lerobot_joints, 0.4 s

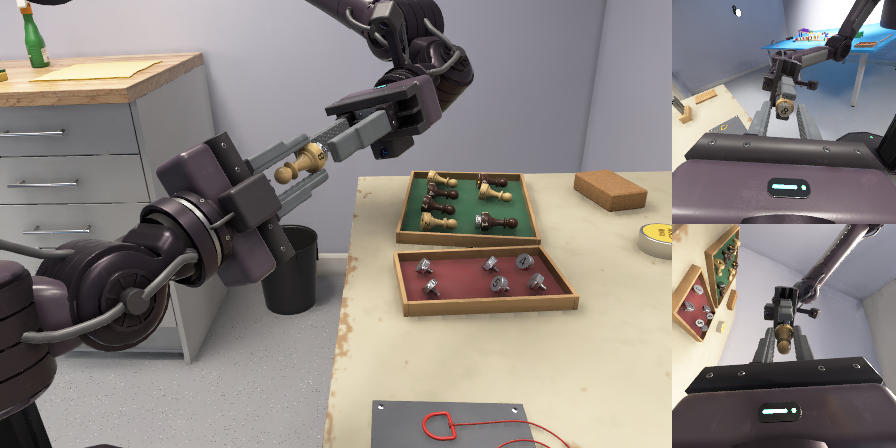R joints 33 -11 -34 64 -62 13 75, 443 285 193, -15 98 13, -42 -18 89, 26. L joints 37 89 -57 94 -24 75 -150, 442 312 198, 11 -98 -15, -96 -7 -28, 37. Torso joints 692. Camera 803 -10 350, -67 61 -43, 69 72 -5
{"right_j1.pos": 33.5, "right_j2.pos": -10.7, "right_j3.pos": -33.9, "right_j4.pos": 64.3, "right_j5.pos": -62.0, "right_j6.pos": 13.1, "right_j7.pos": 75.2, "right_grip.pos": 23, "left_j1.pos": 36.8, "left_j2.pos": 89.0, "left_j3.pos": -56.7, "left_j4.pos": 94.1, "left_j5.pos": -24.3, "left_j6.pos": 74.6, "left_j7.pos": -150.0, "left_grip.pos": 34, "t1.pos": 692.0}

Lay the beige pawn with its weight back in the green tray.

{"right_j1.pos": 34.8, "right_j2.pos": -7.4, "right_j3.pos": -39.2, "right_j4.pos": 67.2, "right_j5.pos": -56.9, "right_j6.pos": 15.8, "right_j7.pos": 55.5, "right_grip.pos": 0, "left_j1.pos": 43.6, "left_j2.pos": 89.2, "left_j3.pos": -55.6, "left_j4.pos": 91.2, "left_j5.pos": -48.0, "left_j6.pos": 71.4, "left_j7.pos": -164.0, "left_grip.pos": 35, "t1.pos": 692.1}
